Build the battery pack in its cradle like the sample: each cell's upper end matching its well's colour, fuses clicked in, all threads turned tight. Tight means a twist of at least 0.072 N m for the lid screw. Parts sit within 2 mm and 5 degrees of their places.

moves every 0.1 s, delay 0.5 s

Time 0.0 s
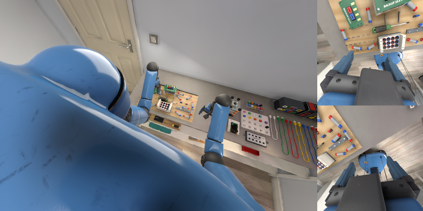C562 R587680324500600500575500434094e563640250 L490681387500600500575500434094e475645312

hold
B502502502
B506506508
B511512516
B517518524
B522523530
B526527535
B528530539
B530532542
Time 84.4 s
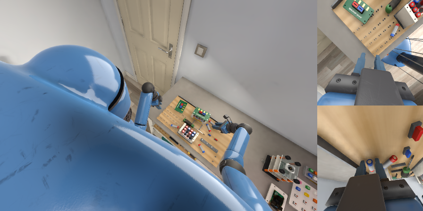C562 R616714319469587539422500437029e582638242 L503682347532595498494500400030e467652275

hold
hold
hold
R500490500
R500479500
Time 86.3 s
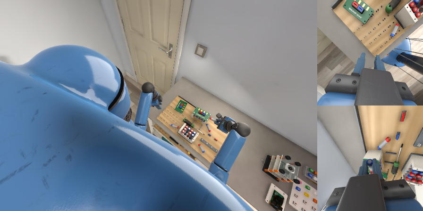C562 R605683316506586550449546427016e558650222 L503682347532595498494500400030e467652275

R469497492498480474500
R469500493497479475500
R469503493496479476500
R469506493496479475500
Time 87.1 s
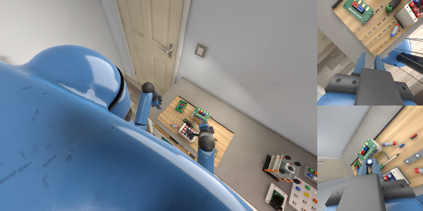C562 R578675309537565566541552425016e547650193 L503682347532595498494500400030e467652275

R481511496497486485500
R487510497498490490500
R494506498499495495500
R498502499
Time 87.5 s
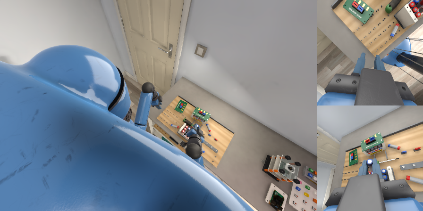C562 R565678306537555574578524443016e551648183 L503682347532595498494500400030e467652275

hold
R500499500500500500500
hold
R500501500
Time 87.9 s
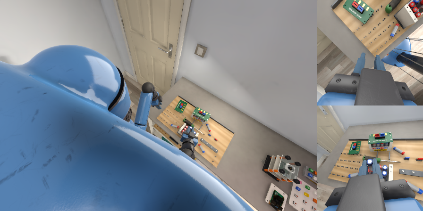C562 R556683304533550580592501461016e555647180 L503682347532595498494500400030e467652275

R500507500
R500514500
R500519500
R500519500
R500514500
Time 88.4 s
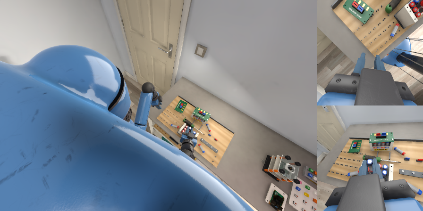C562 R555684304533550580593500463016e556647180 L503682347532595498494500400030e467652275

R500509500
hold
R500503499
hold
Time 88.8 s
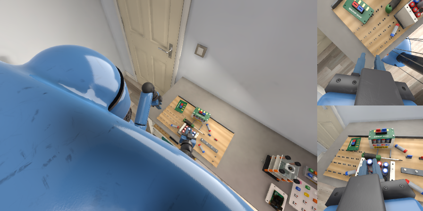C562 R555690304533550580593500462016e555647181 L503682347532595498494500400030e467652275

hold
R500502500
R500504500500500500510
R500503500500499500508
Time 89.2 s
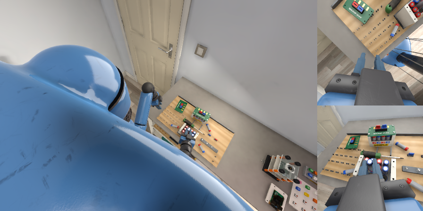C562 R555694304533550580593500462016e555648181 L503682347532595498494500400030e467652275

hold
hold
hold
hold
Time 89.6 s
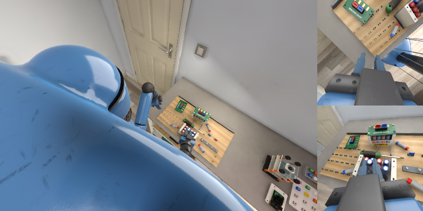C562 R556695304533550580593500463016e555648181 L503682347532595498494500400030e467652275

hold
hold
hold
hold
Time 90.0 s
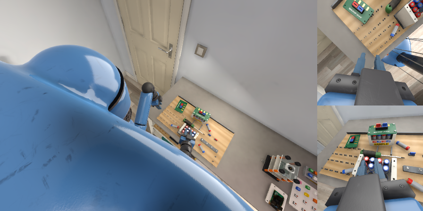C562 R556695304532550580593500463024e555648181 L503682347532595498494500400030e467652275

R503496496500505505505
R507492492501510512500
R510489489501514518500
R513487486501517521500
R514487484502520524500
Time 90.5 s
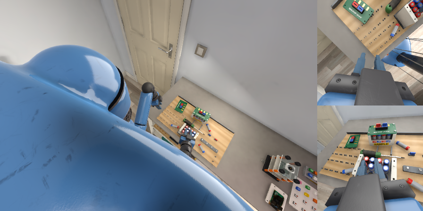C562 R556695304532550580593500463024e555648181 L503682347532595498494500400030e467652275

R515490483501522525500
R515493483500523525500
R515495483500523525500
R515497483500523525500
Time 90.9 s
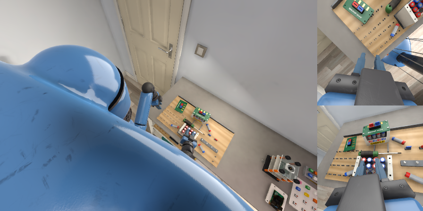C562 R558692301534555576586515451029e555647179 L503682347532595498494500400030e467652275

R514500483500524525500
R514503483499524524500
R514506483498524524500
R513508484498524524500
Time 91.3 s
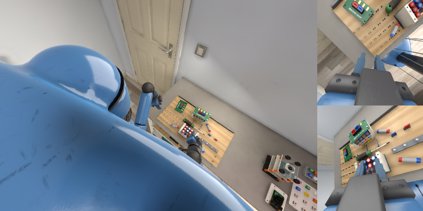C562 R565688294534567566554543428029e551646175 L503682347532595498494500400030e467652275

R512511484498524524500
R512513484498524524500
R512515484497524523500
R511517484497524524500
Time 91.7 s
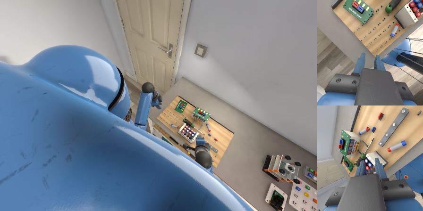C562 R571688286528579554506555417029e544646175 L503682347532595498494500400030e467652275

R510518486497524524500
R509519487497522523500
R508518488497520521500
R507515490497516517500
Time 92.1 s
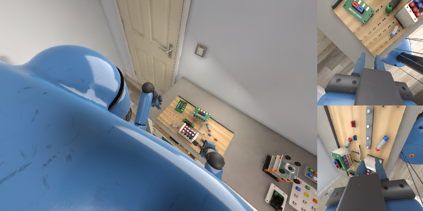C562 R577692279514589544456546423029e537647180 L503682347532595498494500400030e467652275

R505511493498512513500
R502506496499506507500
hold
R500499500500500500500
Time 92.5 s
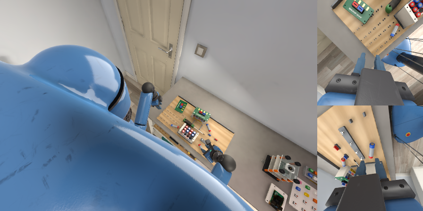C562 R581700272495592538419519444029e533648188 L503682347532595498494500400030e467652275

hold
R500501500
R500506500
R500511500
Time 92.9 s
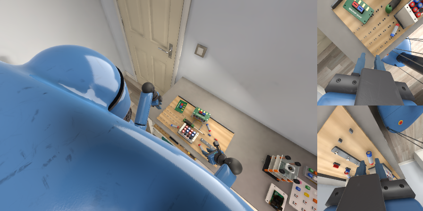C562 R583705269483591538408500460029e533649194 L503682347532595498494500400030e467652275

R501515500501499500500
R500517500
R500513500
R500509500
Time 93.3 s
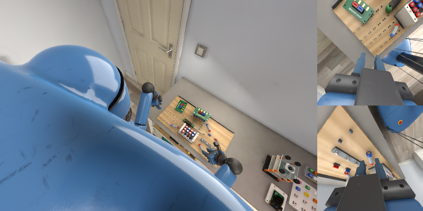C562 R583705269483591538408500460029e533649194 L503682347532595498494500400030e467652275

hold
hold
R500500500500500500470
hold
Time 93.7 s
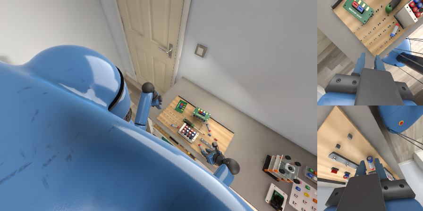C562 R583712269483591539409500459029e534649194 L503682347532595498494500400030e467652275

hold
hold
hold
hold
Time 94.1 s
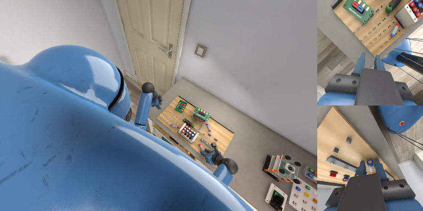C562 R583714269483591539409500459029e534650195 L503682347532595498494500400030e467652275

hold
hold
R499491500500499497500
R499483501501496494500
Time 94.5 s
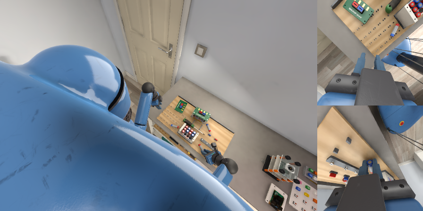C562 R583714269483591539409500459016e534650195 L503682347532595498494500400030e467652275

R497477503501491489500
R496473505502487484500
R494472507502483480500
R493473508503481477500
R493474509503479475500
R492476510503478475500
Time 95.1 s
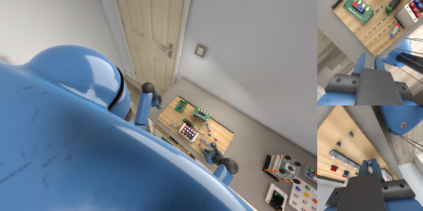C562 R583709270487591539411506455016e533649193 L503682347532595498494500400030e467652275

R492477510503478476500
R492478510502478476500
R491481511502478476500
R490483511502477476500
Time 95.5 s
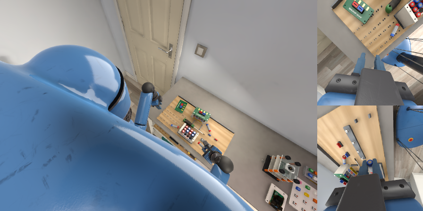C562 R580697273507591541432534435016e532647184 L503682347532595498494500400030e467652275

R489485511501477476500
R489487511501478476500
R489489511501478475500
R489492511501478475500
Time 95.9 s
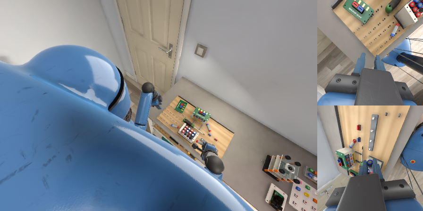C562 R577687277525584549475554420016e537644174 L503682347532595498494500400030e467652275

R488495511500479475500
R488496511500479475500
R488499511500479475500
R487502511499480475500
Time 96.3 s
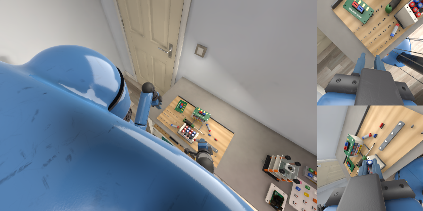C562 R572681283535571561525556421016e545642167 L503682347532595498494500400030e467652275

R487505510499482476500
R489507509499483478500
R491507507499487483500
R494506505499492488500
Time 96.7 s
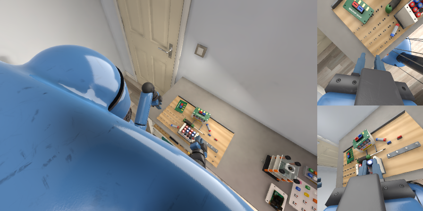C562 R567679287538556573568537437016e553641165 L503682347532595498494500400030e467652275

R497504502500496494500
hold
R500500500500500500500
hold
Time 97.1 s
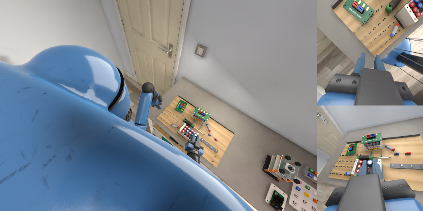C562 R562681292534545583591507458016e557641166 L503682347532595498494500400030e467652275

R500501500
R500508500
R500515500
R500519499499499500500
R500519499
